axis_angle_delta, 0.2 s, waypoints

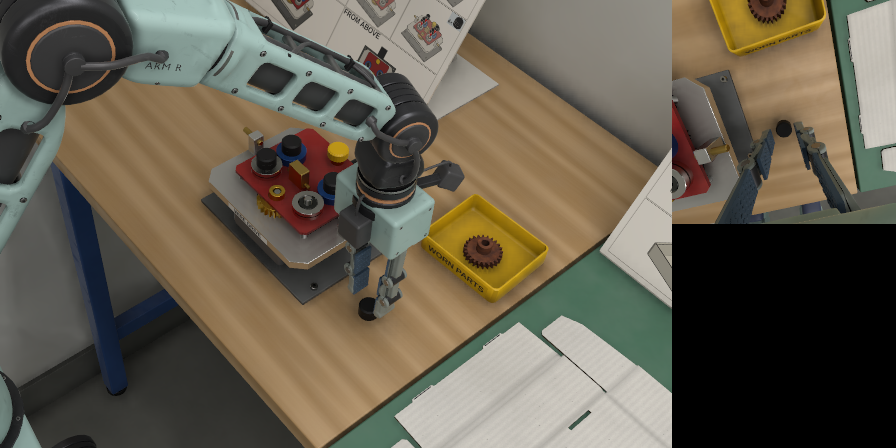R 512 -78 50, 1 0 -100, 12 -99 0, 34. Base. Camera 56 -583 939, 40 52 -75, 83 -56 6

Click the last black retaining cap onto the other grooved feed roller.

position: 0.0 0.1 -1.4
base: 0.0 0.0 0.0
